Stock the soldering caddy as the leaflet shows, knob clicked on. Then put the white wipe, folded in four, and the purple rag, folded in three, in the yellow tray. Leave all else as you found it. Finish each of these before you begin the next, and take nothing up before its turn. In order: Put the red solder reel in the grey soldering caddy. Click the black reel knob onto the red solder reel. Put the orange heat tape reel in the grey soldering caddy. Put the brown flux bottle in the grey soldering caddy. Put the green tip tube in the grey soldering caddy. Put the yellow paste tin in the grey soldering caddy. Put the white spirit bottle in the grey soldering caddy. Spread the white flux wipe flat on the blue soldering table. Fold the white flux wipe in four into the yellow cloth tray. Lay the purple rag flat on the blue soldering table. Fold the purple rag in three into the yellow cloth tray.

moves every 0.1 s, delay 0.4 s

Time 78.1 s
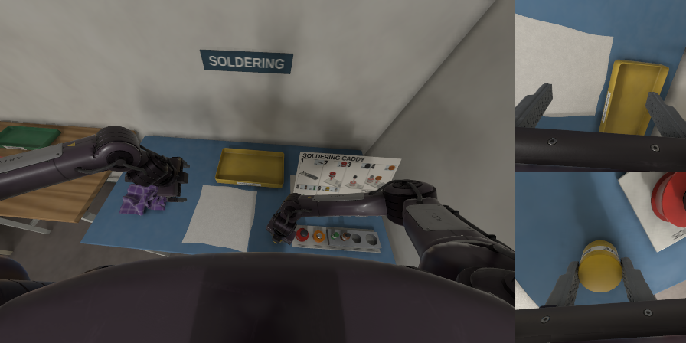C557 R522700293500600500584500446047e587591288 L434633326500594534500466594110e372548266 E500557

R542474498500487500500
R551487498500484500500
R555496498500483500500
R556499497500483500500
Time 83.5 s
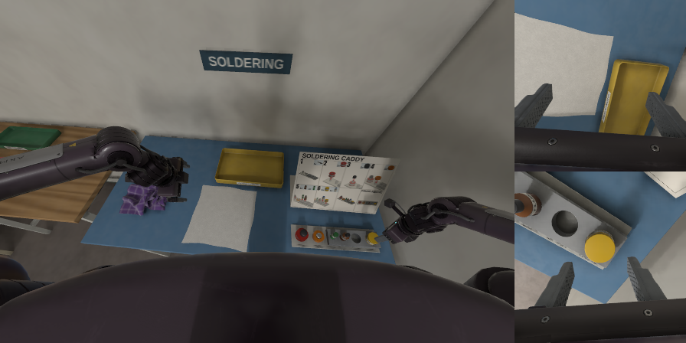C557 R626677290500600500584500554062e629550241 L433633326500594534500466594110e371548266 E500557

R499453499e497499481
R499453499
R499458498
R500466499
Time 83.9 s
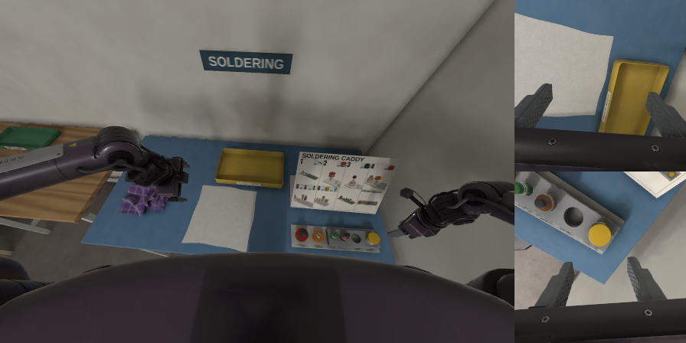C557 R626656290500600501584500554062e628544228 L434633326500594534500466594110e371548266 E500557

R500481499e500495500
R499494499
hold
hold
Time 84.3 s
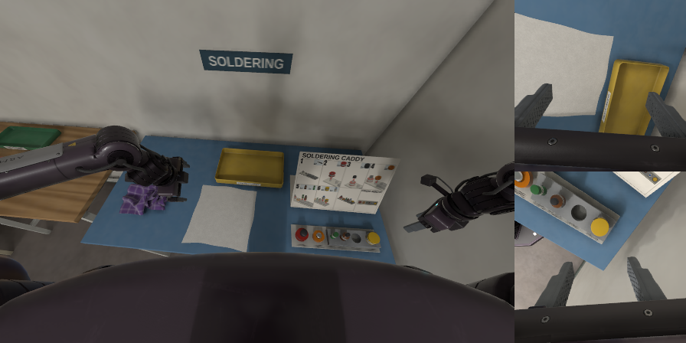C557 R626636290500600501584500554062e627543220 L434633326500594534500466594110e372548266 E500557

B501500501
B507498511
B518496529
B529494545
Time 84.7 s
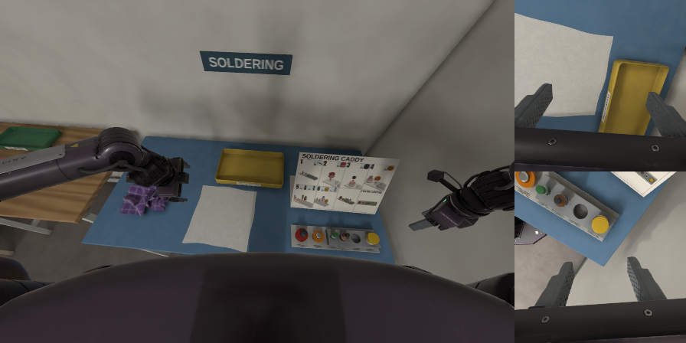C557 R626633290500600500584500554062e627542219 L434634327500594534500466594110e372549266 E500557

B534493553
B533492551
B527494541
B515497522
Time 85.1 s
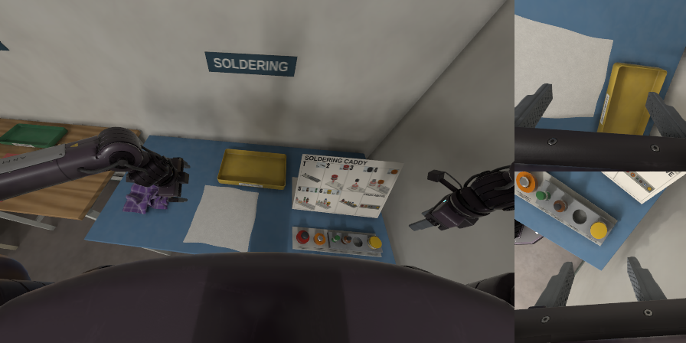C557 R626632291500600501584500554062e627543222 L434634328500594535500465594110e372549269 E500557

hold
hold
hold
hold
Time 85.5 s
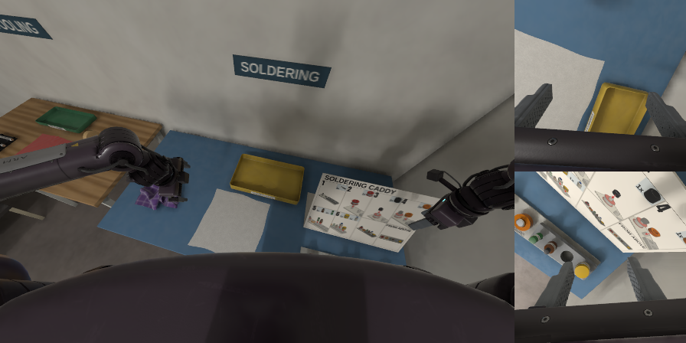C558 R625633289500600499584501554062e626542217 L433634326500594534500466594110e371548264 E500557

hold
hold
hold
hold
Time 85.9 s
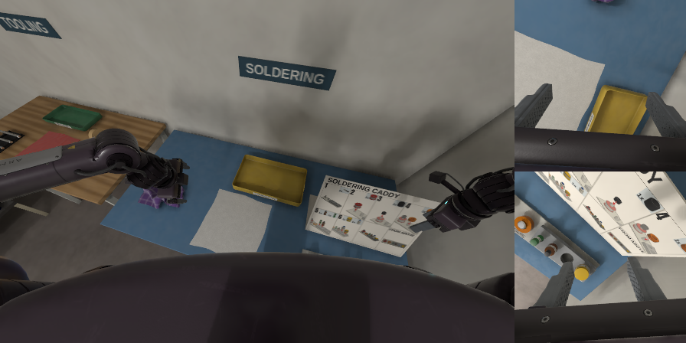C557 R626632290500600501584500554062e627542220 L434633326500594535500465594110e372549267 E500557

hold
R498498499500501500504
R496497514501505500500
R494497530502510501500
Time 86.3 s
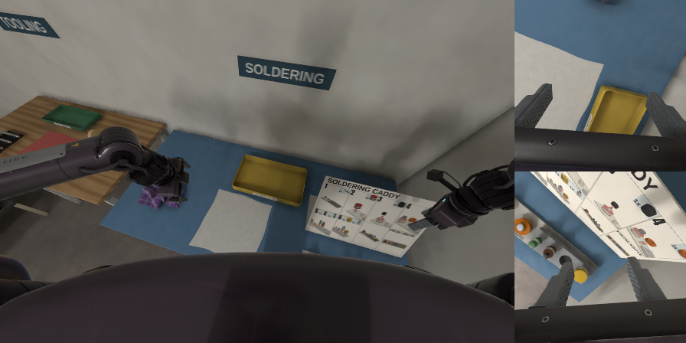C557 R625633290500600500584500554062e626542219 L433634326500594534500466594110e371549265 E500557

R492498541502514501500
R491499546502516501500
R491499546503517501500
R490498545503517501500
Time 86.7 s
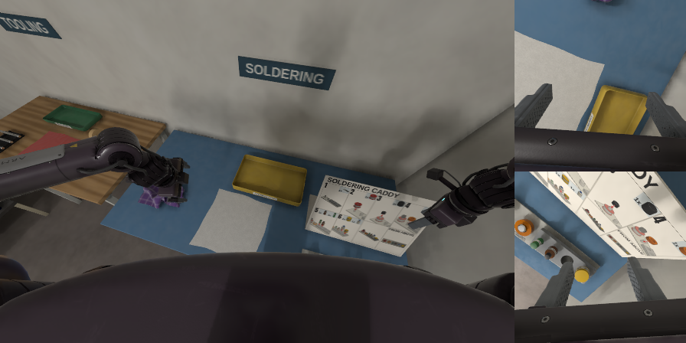C557 R625632293500600501586500551062e627543223 L434634327500594535500465594110e372549267 E500557

R490498545503517500500
R491499546503517500500
R491499547504517500500
R491500547504517499500
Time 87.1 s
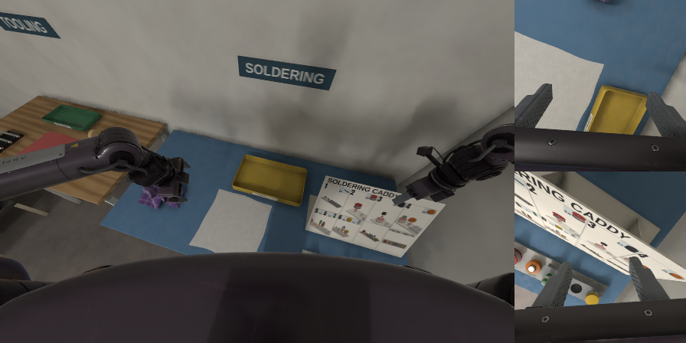C557 R622632311498600504596500529066e629546237 L433634326500594534500466594110e371549266 E500557

R491506545503516499500
R492515539503514500500
R495530525502509500500
R498542511501504499500
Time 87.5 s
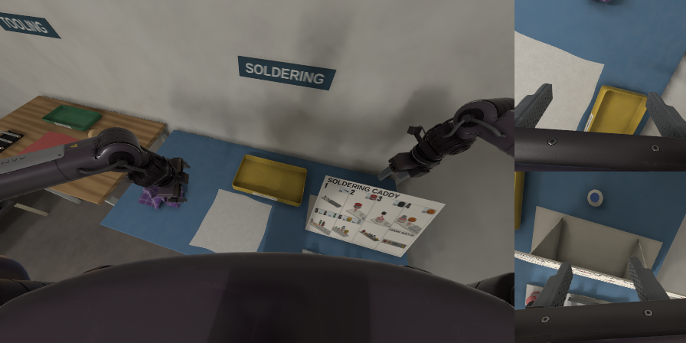C557 R618632333499600509600501504066e627550255 L433634326500594534500466594110e372549266 E500557

R500547502
R501548499
R500549498
R499548499
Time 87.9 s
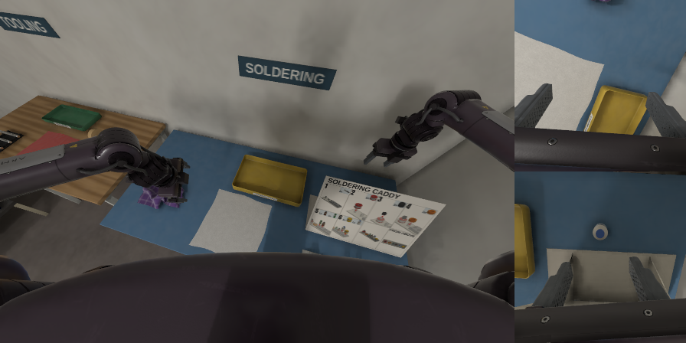C557 R615639349501599512599501483066e621554269 L434634326500594534500466594110e372549265 E500557

R500543499
R500534499
R500518498501500500500
R499505498
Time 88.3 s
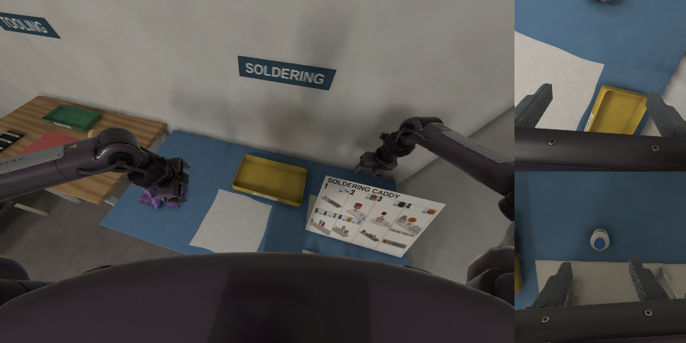C557 R615661351502599512598500482066e617562274 L433634326500594534500466594110e371549266 E500557

R500499498
hold
hold
hold
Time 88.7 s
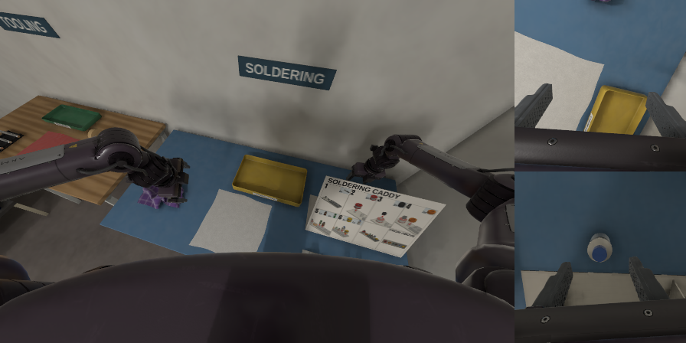C557 R615676351502599512598500482066e613569277 L434634326500594534500466594110e372549265 E500557

R499500500
hold
hold
hold
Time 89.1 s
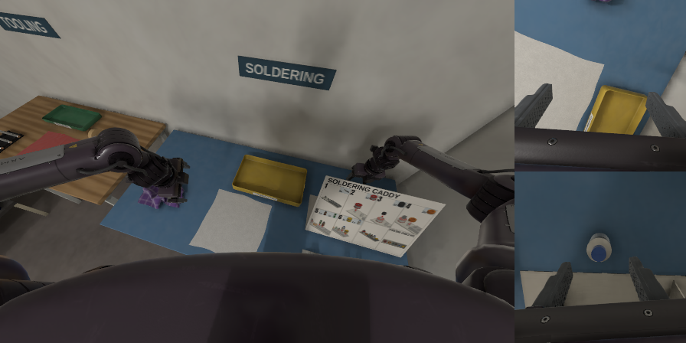C557 R616676351502599512598500482066e613569277 L434634326500594534500466594110e372549266 E500557

R499511499
R499524500
R499530501
R499530501
R499528500
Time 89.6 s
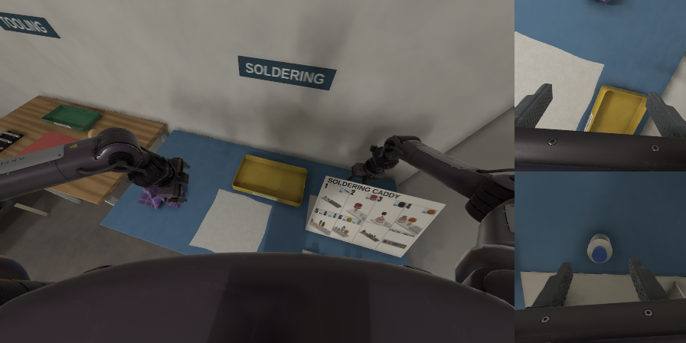C557 R616676351502599512598500482066e612569277 L434634326500594534500466594110e372549266 E500557

R499524500
R500518499
R500513499
R499507499
